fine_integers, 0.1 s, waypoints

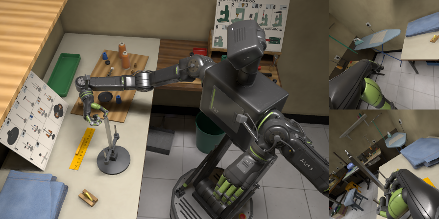R 448 -378 200, -42 85 -32, 90 43 -3, 12, tips 17 28 106, 18 65 108, 7 44 74, -10 40 66, -21 39 60. L 344 256 447, -1 -1 -100, -100 0 1, 96, tips 15 12 123, 21 -106 124, 4 -106 125, -13 -107 122, -28 -104 102. Base. Camera 793 489 1311, -41 -52 -75, -80 60 2
44850,-37754,19971,-10631,-16538,-7270,1151,1728,2795,10633,1785,6512,10765,660,4380,7381,-960,4014,6568,-2104,3914,5964,34368,25612,44713,22145,-22159,7,9600,1507,1199,12309,2108,-10566,12423,399,-10620,12530,-1253,-10688,12155,-2814,-10438,10221,0,0,0

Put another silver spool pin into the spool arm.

42353,-36609,21721,-12670,-19030,-6756,1162,1720,2790,10625,1787,6514,10760,661,4356,7323,-965,3995,6479,-2132,3962,5920,34218,25646,44755,22217,-22212,4,9600,1507,1198,12309,2109,-10566,12423,399,-10620,12529,-1253,-10688,12155,-2814,-10438,10221,-10,-44,5
